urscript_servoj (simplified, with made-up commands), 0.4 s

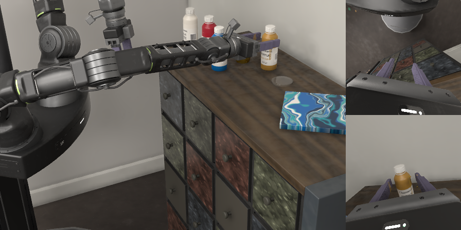R joints -16 78 42 51 -42 -3 -17, 719 356 107, 58 80 -13, 81 -59 0, 72. L joints -11 -25 11 140 -17 62 -155, 309 159 59, 16 -6 -98, 4 100 -5, 56. Torso joints 591. Camera 925 -1314 772, -27 83 -49, 96 28 -4
right: servoj([-0.2768, 1.3677, 0.7255, 0.8899, -0.7356, -0.0516, -0.2953])
right: rq_move(88)
left: servoj([-0.1976, -0.4283, 0.1894, 2.4412, -0.2882, 1.0859, -2.7072])
left: rq_move(126)
set_torso([0.591])

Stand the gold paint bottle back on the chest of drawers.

right: servoj([-0.2515, 1.1193, 0.5518, 1.2078, -0.5832, -0.1778, -0.2427])
right: rq_move(66)
